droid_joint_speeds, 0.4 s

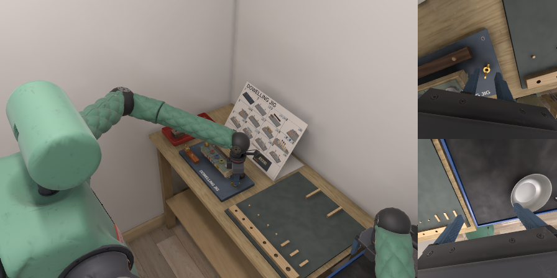R joints 59 49 -60 97 -109 97 -139, 811 -333 199, 0 0 -100, 0 -100 0, 110. L joints 64 51 -84 101 70 -79 18, 753 280 64, 1 0 -100, -54 -84 0, 34. Torso joints 794. Camera 72 -575 1210, 41 65 -65, 85 -53 1

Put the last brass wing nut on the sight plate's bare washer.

[0.00, 0.00, 0.00, 0.00, 0.00, 0.00, 0.00, 0.00, -0.06, -0.02, -0.01, -0.05, -0.04, 0.06, -0.02, 0.71, 0.000]
